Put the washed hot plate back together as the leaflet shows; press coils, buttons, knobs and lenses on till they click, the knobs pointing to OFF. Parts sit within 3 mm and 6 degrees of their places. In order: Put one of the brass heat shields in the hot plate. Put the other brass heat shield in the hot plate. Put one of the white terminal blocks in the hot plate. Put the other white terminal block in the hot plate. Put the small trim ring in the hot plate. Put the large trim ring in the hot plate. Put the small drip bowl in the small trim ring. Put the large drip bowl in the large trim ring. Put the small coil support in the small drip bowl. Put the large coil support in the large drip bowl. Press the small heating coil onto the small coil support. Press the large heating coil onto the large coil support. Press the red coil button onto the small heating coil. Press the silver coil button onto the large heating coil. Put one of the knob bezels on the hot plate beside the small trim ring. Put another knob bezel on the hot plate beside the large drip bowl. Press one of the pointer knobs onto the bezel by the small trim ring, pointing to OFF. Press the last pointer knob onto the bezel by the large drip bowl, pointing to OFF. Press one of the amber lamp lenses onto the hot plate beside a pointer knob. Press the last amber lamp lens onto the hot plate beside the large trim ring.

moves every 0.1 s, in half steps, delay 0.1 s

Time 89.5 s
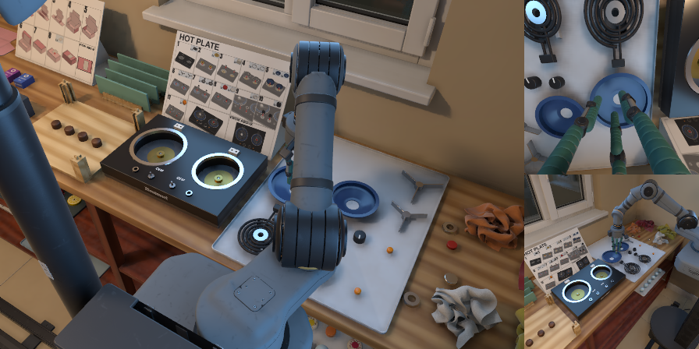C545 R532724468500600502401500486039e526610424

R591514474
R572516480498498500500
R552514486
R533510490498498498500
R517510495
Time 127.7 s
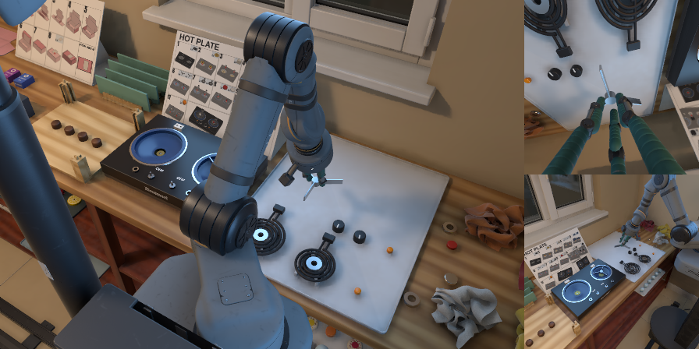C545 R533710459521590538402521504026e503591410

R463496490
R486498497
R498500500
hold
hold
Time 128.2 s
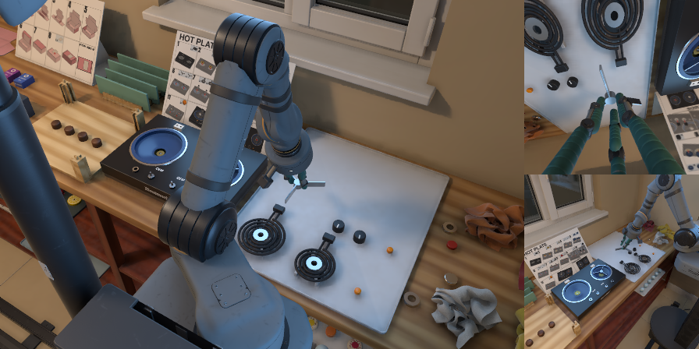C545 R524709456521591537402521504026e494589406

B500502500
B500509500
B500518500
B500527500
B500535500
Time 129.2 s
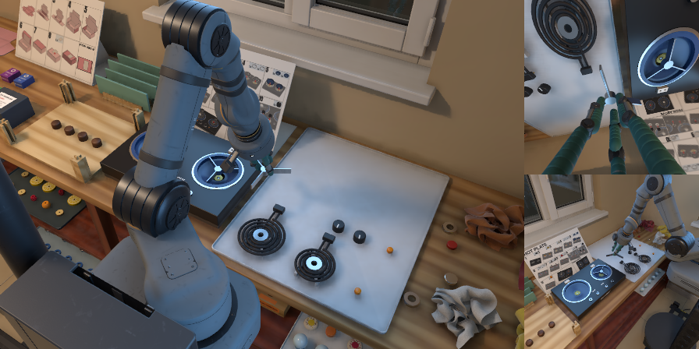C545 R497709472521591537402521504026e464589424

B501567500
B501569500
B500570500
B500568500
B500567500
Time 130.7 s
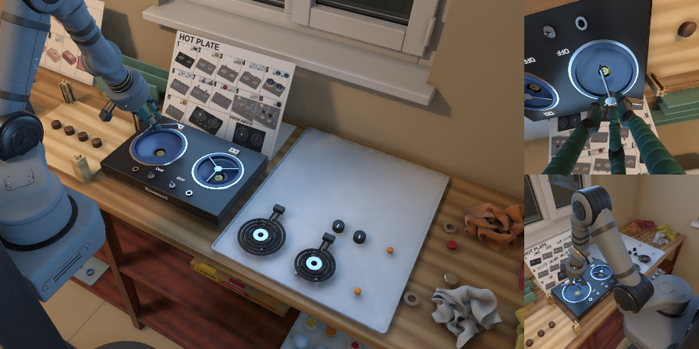C545 R421709516521591537402521504026e392589466

hold
hold
hold
hold
R505520497
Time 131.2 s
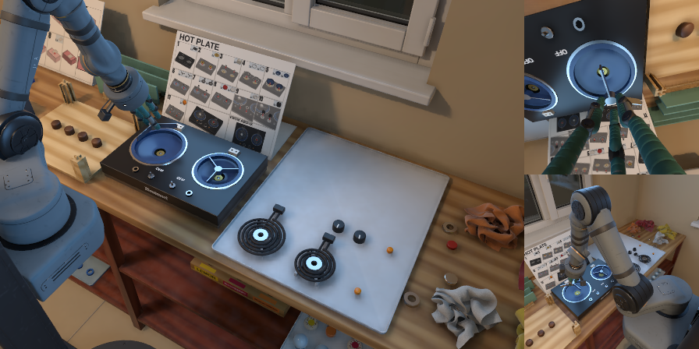C545 R421709516521591537402521504026e392589466

R510540492
R512550492
R511548494
R507536495
R505522497
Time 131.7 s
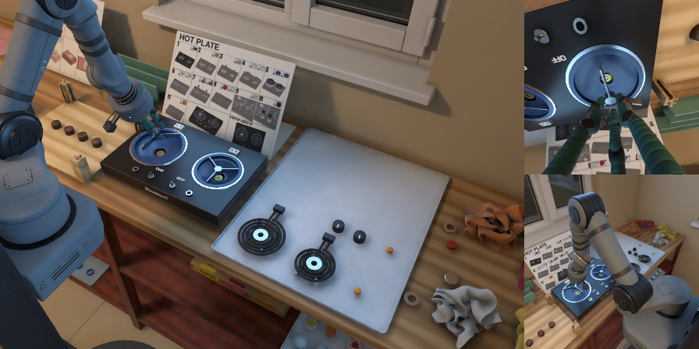C545 R424720515521591537402521504026e399597473

R503512496
R500510498498500500500
hold
R500500500
hold
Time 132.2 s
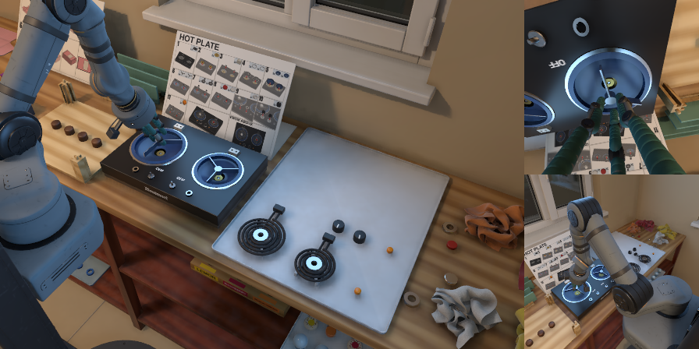C545 R424723514521591536402521504026e399599474

hold
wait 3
R498502500
R498506498
R498508498
R498508498
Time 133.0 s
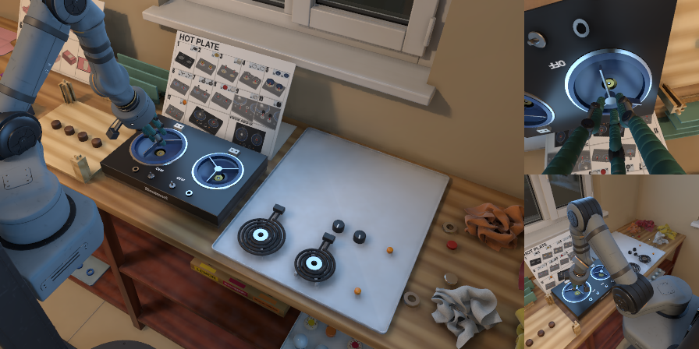C545 R424724514521591536402521504026e400600475

R498508500
R498510500
R500510500
R500510500
R500500500500500500500
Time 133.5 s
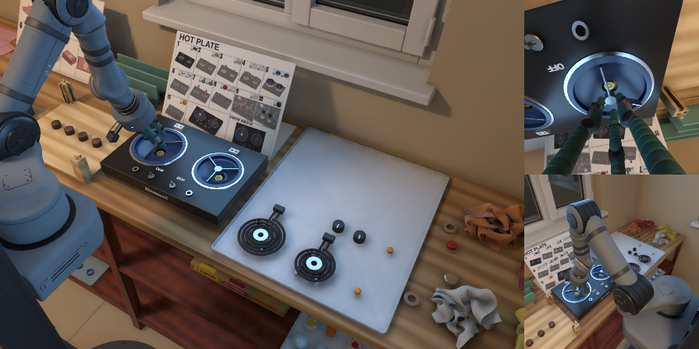C545 R424725514522591536403522504026e400601476

hold
hold
hold
hold
hold
hold
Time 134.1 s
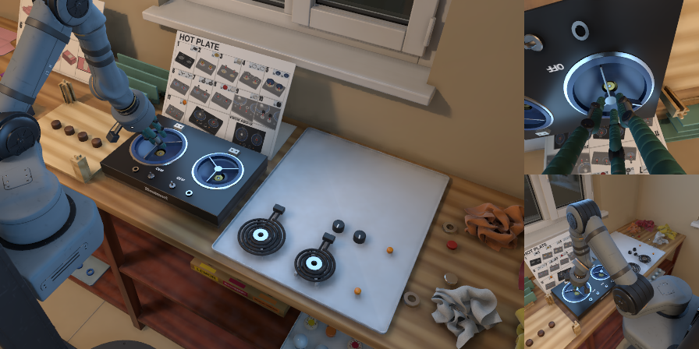C545 R424725514522590537403522504026e400601475

R500502498500500502500
R500506498
R500510500
R500510500
R500506500
R500500500
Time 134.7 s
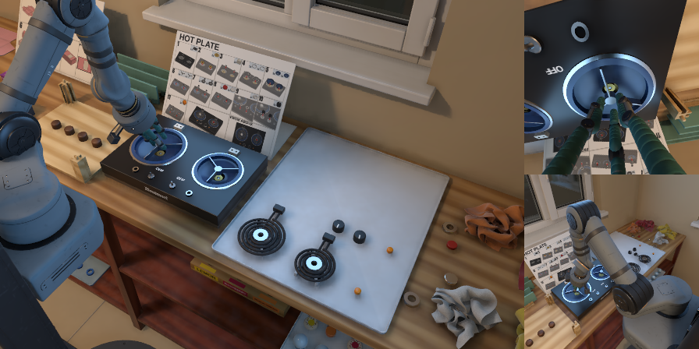C545 R424727514521591537402521504026e401602476

hold
hold
hold
hold
hold
R500498500500500500515
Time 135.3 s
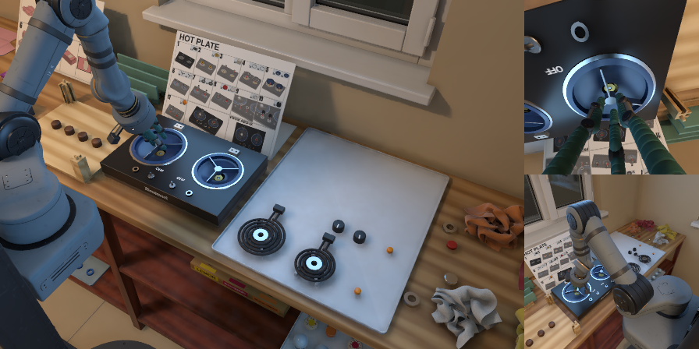C545 R424727514521591537402521504026e401602476

R500498500500500500511
hold
hold
hold
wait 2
R502482500500502500500
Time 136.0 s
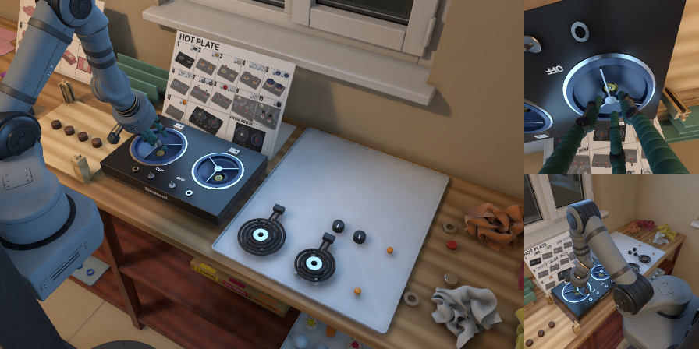C545 R424727514521591537402521504037e401602476

R509464498502506502504
R532464484505514505500
R559472473508524510500
R576482467510532512497
R583490462510534512500
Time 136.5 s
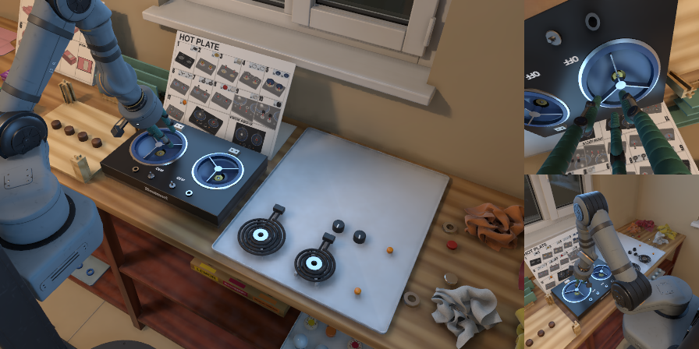C545 R435719509522590538403514521041e408595469

R582494458510532512500e566496467
R583496456510532512500
R581498456509534514500
R581500456511534515500e571502464
R581500454512534513500e569504461
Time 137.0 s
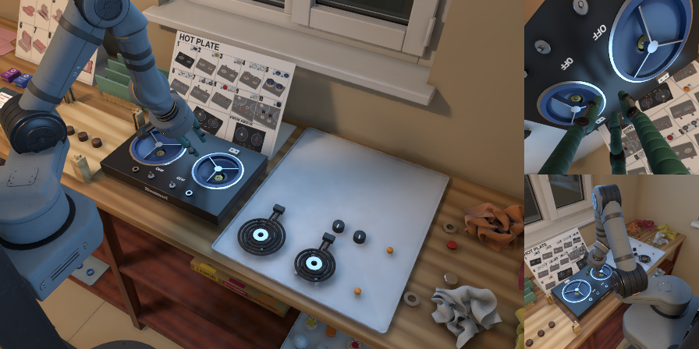C545 R457718497522589539414499551038e427595460

R578500451512532513500e572504460
R578502449510532512500
R578504449510532512500
R576504448511534515500
R575504446511532515500
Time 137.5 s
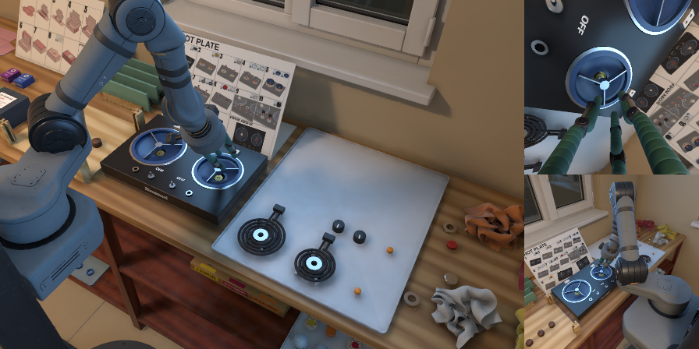C545 R478718483524588541435483574038e446596449

R573504444512532513500
R573504444512532513500
R571504443512532513500
R570506439511532515500
R568506437511532515500
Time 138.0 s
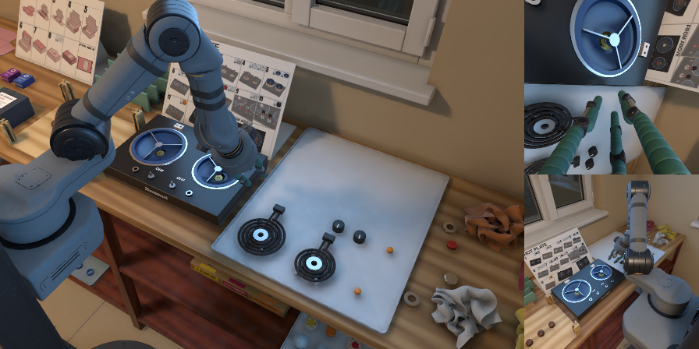C545 R497720467525587542463468587038e464598434

R570506437514532513500
R566506438514532513500
R564508436511532515500
R564508436511532515500
R565510434513532515500
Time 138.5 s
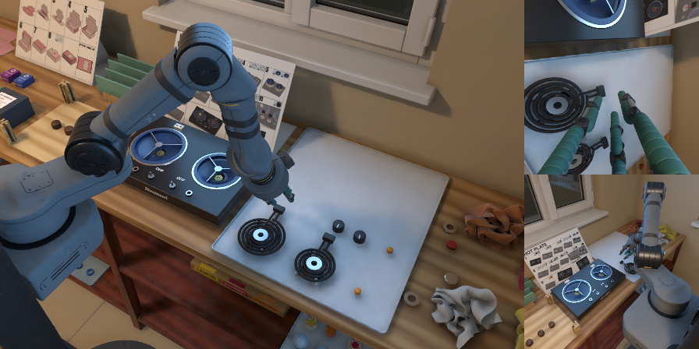C545 R515722450526586544496455589038e478602417

R563510431513532515500
R561510431511532515500
R559512433512532513500
R557512434514530513500
R549514441512528513500
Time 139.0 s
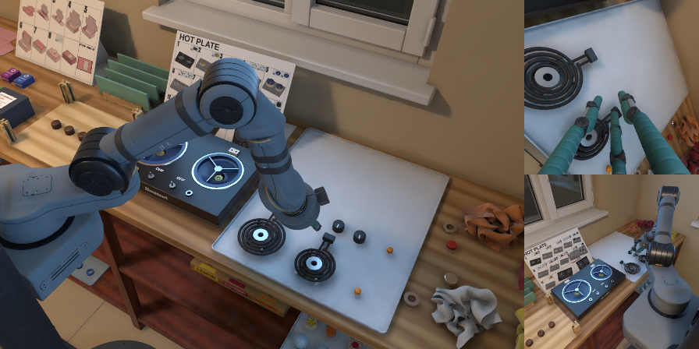C545 R531725431527584546528447580038e487609399

R538512453508522510500
R525510468505516505500
R516508481504510503500
R508508491502506502500
R505506495
